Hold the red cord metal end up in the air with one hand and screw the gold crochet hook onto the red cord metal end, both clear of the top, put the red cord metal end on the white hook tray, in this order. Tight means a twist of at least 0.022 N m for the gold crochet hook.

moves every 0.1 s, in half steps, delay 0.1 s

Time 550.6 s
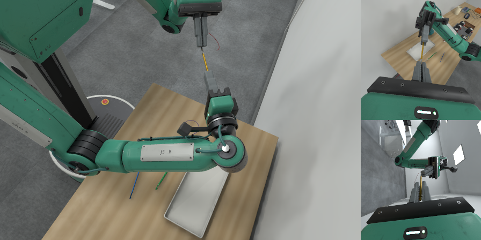C562 R525612343486497599498400496005e446645302 L520609366512561422401500485002e502654456

R496498500482498602497
R496500500480496608500
R496500500480496610500
R496500500480496610508
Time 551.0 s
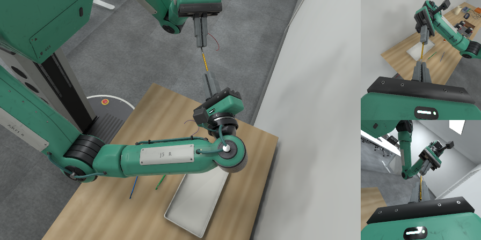C562 R525611343486496599568427507004e445644298 L520609366511562422401500485002e502654456

R496500500480496610500
R496500502478496610500
R496500502478494610500
R496500500480494608500
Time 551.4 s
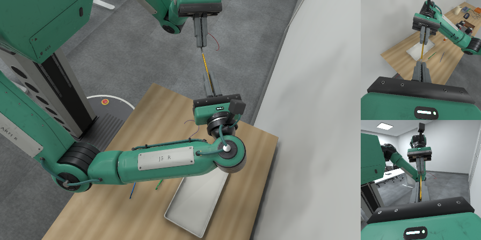C562 R525611343486497599599502514005e443641291 L520609366511562422401500486002e502654456

R496500500482496608500e500480478
R496500500482496610500
R496498502480494610500
R496498502480494610500
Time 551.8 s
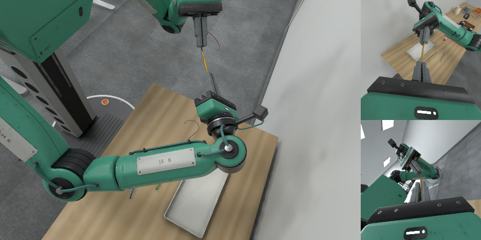C562 R525612343486497599565575512005e442637285 L520609366511561422401500485002e502654456

R496498500480496608500
R496498500480498608500
R496498500480498610500
R498500502480496610500
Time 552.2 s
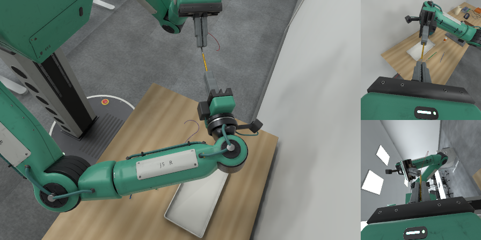C562 R525611343486496599488599502005e442631279 L520609366511561422401500485002e502654456

R498500502480496608500
R498500502478496608500
R496500500478496610500
R496500500478494610500
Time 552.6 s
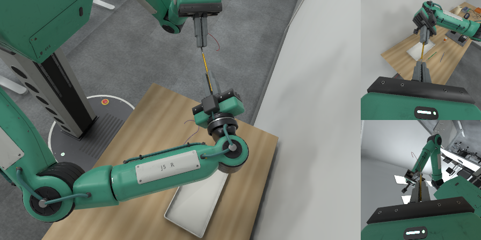C562 R525611343486496599419558491005e441625274 L520609366511562422401500485002e502654456

R496500502480494608500
R496500502480494608500
R496498502480494610500
R496498500480494610500
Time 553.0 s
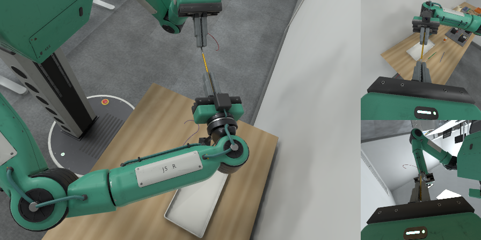C562 R525612343486496599403478486005e441617269 L520609366511562422401500485002e502654456

R496498502480494608500
R496498502483496600500
R498498500489498564500
hold
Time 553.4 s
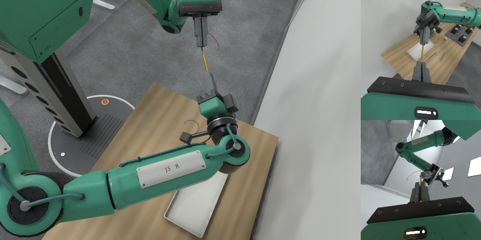C562 R525611343486497599446417490005e442608266 L520609366511562422401500485002e502654456

hold
R498498502500500500500
hold
R496498502500500492511
R496498500507502456500
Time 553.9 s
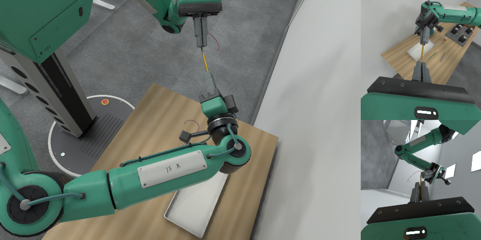C562 R525611343486497599449414490007e443607266 L520609366512562422401500485002e502654456

R498498500515502416500
R498498502518502396500
R498498502518504392500
R498498502520504392500
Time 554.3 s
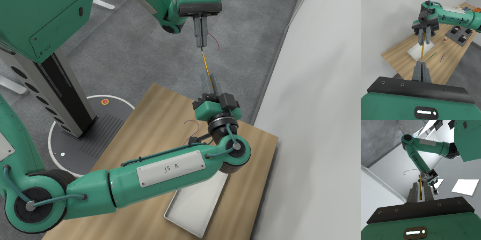C562 R525611343485497599409461485016e442613268 L520609366512562422401500485002e502654456

R496498500520504390500
R498498500518504390500
R498498502518504390500
R498498502520502390500
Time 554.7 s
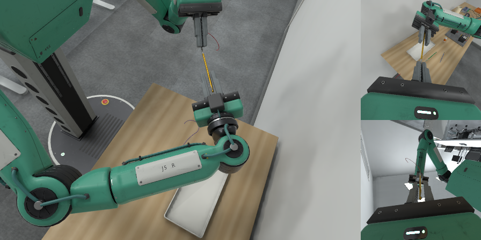C562 R525611343486497599410542488016e441621271 L520609366512562422401500485002e502654456

R496498500520502390500
R496498502518504390500
R498498502518504390500
R498498500520504390500
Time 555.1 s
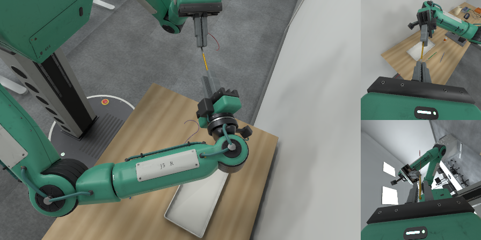C562 R525612343486498599471596498016e442628276 L520609366512562422401500485002e502654456

R498498500520504392500
R496498502518502392500
R496496502518502390500
R498498500520502390500
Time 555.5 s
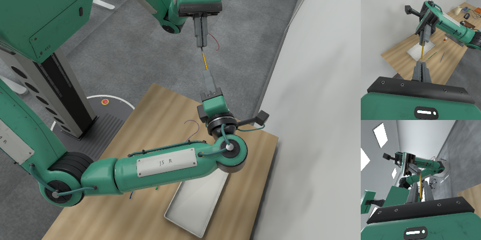C562 R525612343485497599550586510016e442634282 L520609366512562422401500485002e502654456

R498498500520502390500
R498498500520504390500
R498496500520504390500
R496498502518502390500
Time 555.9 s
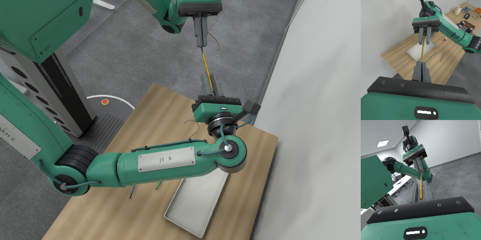C562 R525612343486497599597519515016e443639289 L520609366512561422401500485002e502654456

R496498502518502390500
R498498500518502390500
R498498500518504392500
R496498500520504392500
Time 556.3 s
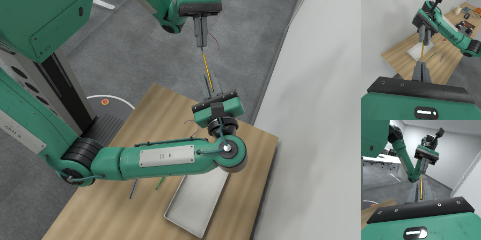C562 R525612343485497599580440510016e444642295 L520609366512561422401500485002e502654456

R496498500520502390500
R498498500518502390500
R498498500516504398500
R496498500511502436500
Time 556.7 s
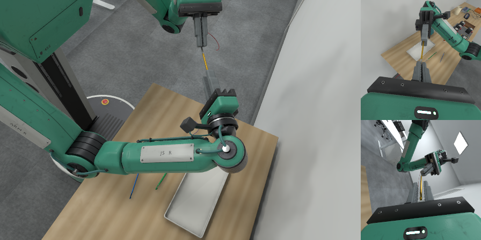C562 R525612343486497599511401498016e445645301 L520609366512561422401500485002e502654456

R496498500504500476500
R498498500
hold
R498498500498500508491
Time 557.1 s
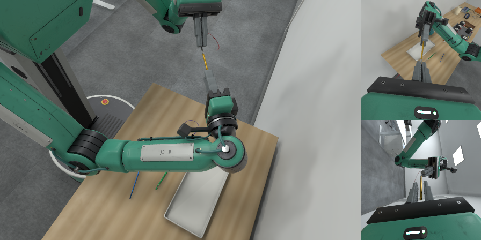C562 R525612343486497599491400495016e446645302 L520609366512561422401500485002e502654456

R496498500491498544500e502496496
R496498500485498582500
R498498500482498602500
R498498500482498608500
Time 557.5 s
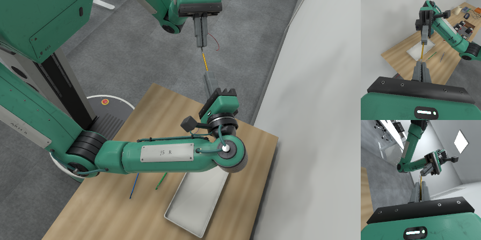C562 R525612343486497599533406502005e446645301 L520609366511562422401500485002e502654456

R496500500482496610500
R496500502480496610500
R496500502480496610500
R496500502480496610500
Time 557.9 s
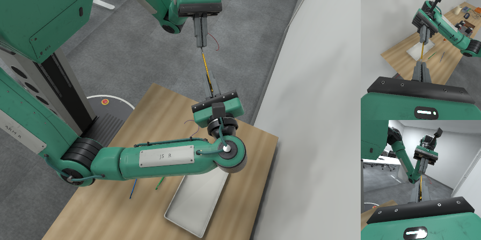C562 R525611343486496599591461512005e444643295 L520609366511562422401500485002e502654456

R496500500480496608500
R496498500480496608500
R496498500480494610500
R496498502482494610500e502480478
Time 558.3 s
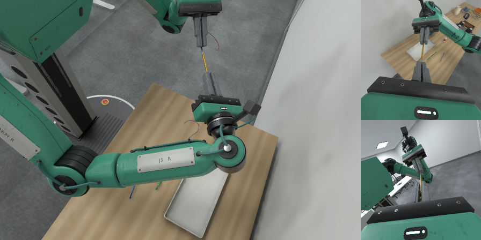C562 R525612343486497599590542514005e443639288 L520609366511561422401500485002e502654456

R496498502482496610500
R496498502480496608500
R496498500480496608500
R498498500480496610500
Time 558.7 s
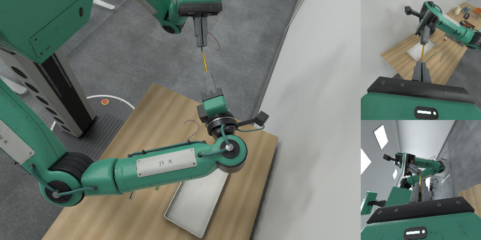C562 R525612343486497599529595507005e442635282 L520609366511561422401500485002e502654456

R498498500480496610500
R498498502480496608500
R498500502480498608500
R496500502480498610500
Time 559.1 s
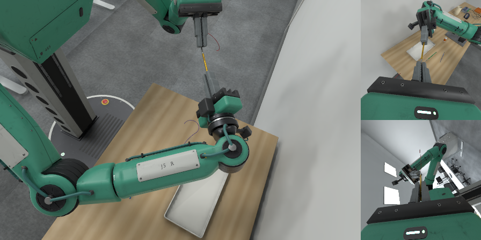C562 R525611343485496599449586496005e442629277 L520609366511562422401500485002e502654456

R496500500478496610500
R496500500478494610500
R498500502480496608500
R496500502480496608500
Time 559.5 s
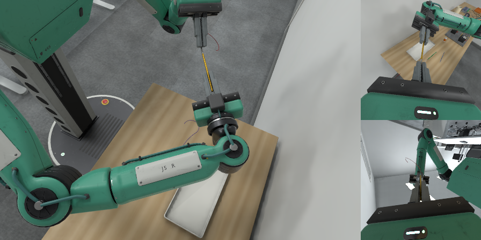C562 R525611343486496599403519487005e441621271 L520609366511562422401500485002e502654456

R496498502480494610500
R496498500480494610500
R496498500480494608500
R496498500483494600500
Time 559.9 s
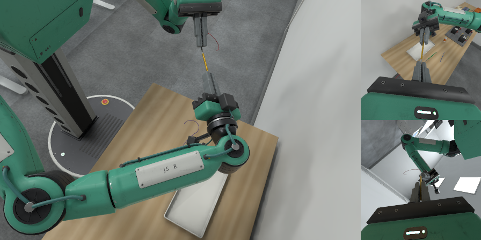C562 R525612343486497599421440487005e442613267 L520609366511561422401500485002e502654456

R498498500489496564500
hold
hold
hold
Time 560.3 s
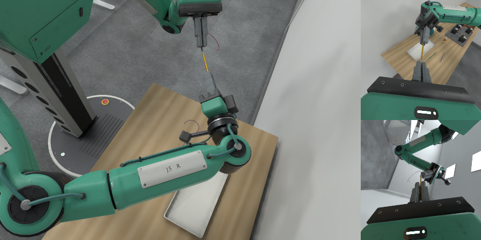C562 R525612343485497599450414490005e443608266 L520609366512561422401500485002e502654456

R496498502507502456511
R496498502515504412500
R498498502518502394500
R498498500518502392500
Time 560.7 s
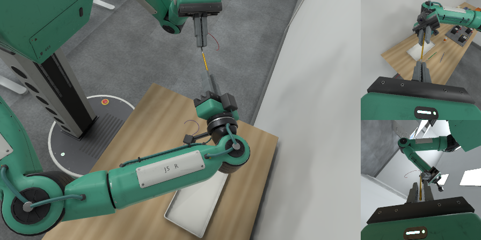C562 R525612343486497599419443486016e442611267 L520609366512561422401500485002e502654456

R498498502520504390500
R496498502520504390500
R496498500518504390500
R498498500518504390500
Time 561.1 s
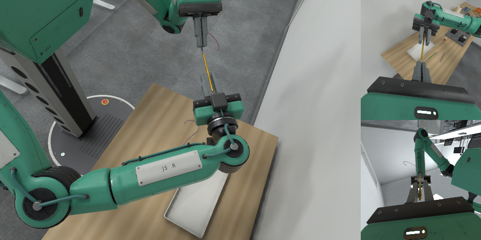C562 R525612343486497599404523487016e442620270 L520609366512562422401500485002e502654456

R498498502520502392500
R498498502520502392500
R498498502518504390500
R498498500518504390500
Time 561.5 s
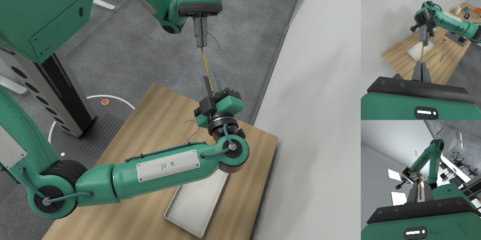C562 R525612343485497599451587495016e442627275 L520609366512562422401500485002e502654456

R496496500520504390500
R498498500520502390500
R498498502518502390500
R498496502520504390500
